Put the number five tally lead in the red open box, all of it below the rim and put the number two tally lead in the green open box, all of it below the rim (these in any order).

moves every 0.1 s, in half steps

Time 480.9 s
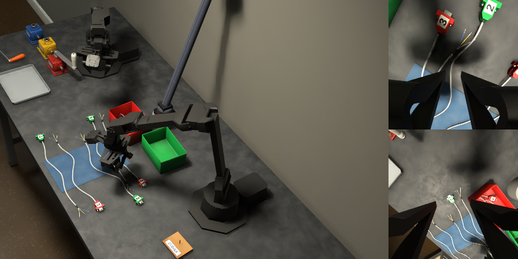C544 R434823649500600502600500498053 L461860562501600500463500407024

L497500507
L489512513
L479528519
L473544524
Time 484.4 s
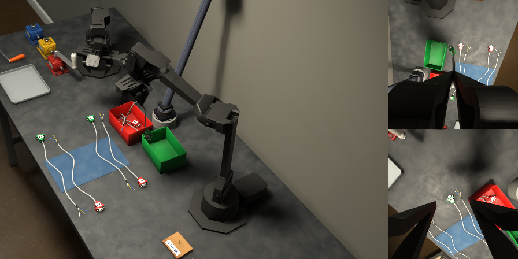C544 R434823650500600502600500498053 L483787573504600504424506435003

L669434513507530503500
L652456510507526503500
L622476507506520501500
L594488505504514502500
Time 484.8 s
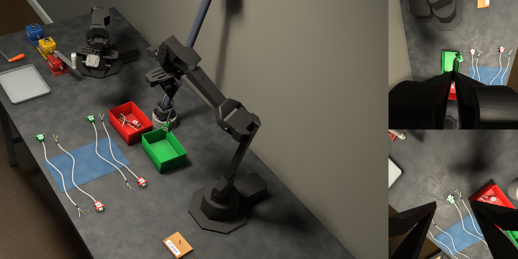C544 R434823650500600502600500498053 L505781576505600505416507446003

L562494501504508502500
L538496498
L520494498505502504500
hold
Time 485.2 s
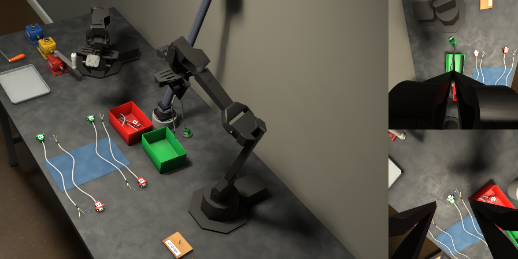C544 R434823650500600502600500498053 L511781576505600506415507448003

hold
hold
hold
hold
